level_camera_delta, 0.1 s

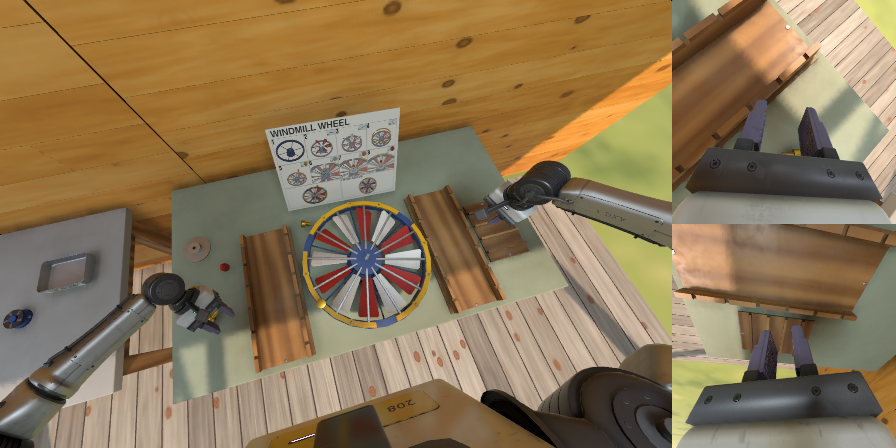R 441 607 264, -1 100 0, -56 -1 83, 22. L -315 694 -13, 54 73 -41, -60 -1 -80, 42. Base. Head -15 69. Camera 800, 0 93 36, 100 0 0

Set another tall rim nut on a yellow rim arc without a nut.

R500500500 L479517499498444493500
